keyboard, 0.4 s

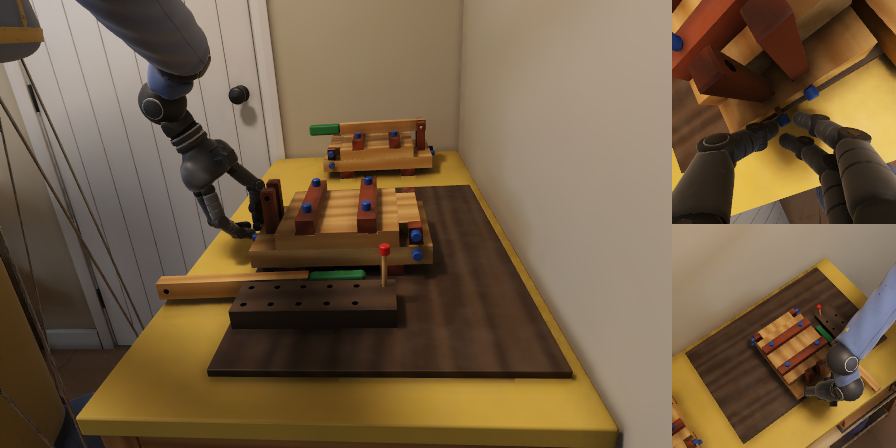R -191 333 794, 41 91 8, -59 33 -74, 8, tips 0 -18 176, 15 20 178, -15 4 174. Base. Camera 394, -3 40 92, 100 8 0

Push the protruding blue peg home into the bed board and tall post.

> a23 f4 s15 z16 thumb 0 -1 0 index 0 -2 0 middle 0 8 3
